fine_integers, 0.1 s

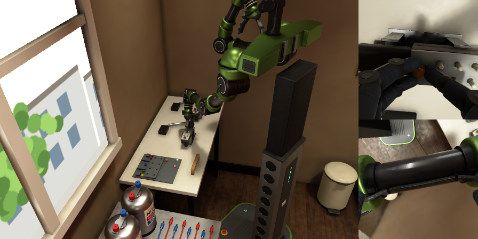R 276 -198 1626, 0 0 -100, 100 0 0, 126, tips 0 -75 146, 12 74 147, -12 74 147. L 580 24 953, 1 -2 -100, -48 88 -3, 5, tips 0 16 145, 12 -6 146, -12 -7 146. Base. Camera -663 1274 2261, 60 -56 -58, -71 -70 -5
27601,-19805,162563,-22194,-22191,32,12610,0,-7484,14559,1151,7362,14675,-1151,7362,14675,58023,2358,95284,-7765,30402,-418,517,0,1555,14464,1152,-636,14611,-1151,-709,14621,0,0,0

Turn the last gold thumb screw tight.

27576,-19778,162577,-22206,-22192,31,12610,0,-7483,14560,1152,7360,14675,-1152,7360,14675,58024,2324,95331,-4586,31077,-403,0,0,913,14185,1152,-49,14362,-1152,-131,14319,13,14,4
